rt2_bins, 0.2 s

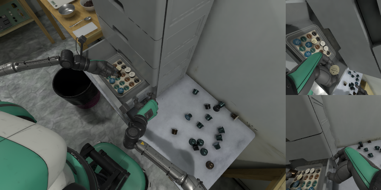R 460 -16 218, 43 68 -60, 86 -50 5, 26, tips 15 19 124, 15 75 126, 7 44 74, -10 40 66, -21 39 60. L 486 156 220, 16 -95 -25, -66 -30 69, 13, tips 15 -27 124, 16 -66 125, 7 -45 63, -11 -42 56, -22 -42 51. Base. Camera 235 -205 850, 33 28 -90, 60 -80 -3

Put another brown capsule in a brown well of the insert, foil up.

0 128 106 110 118 140 110 187 128 128 128 128 128 128 128 128 128 128 128 128 128 128 128 136 131 113 157 126 133 255 128 128 128 128 128 128 128 128 128 128 128 128 128 128 128 128 128 128
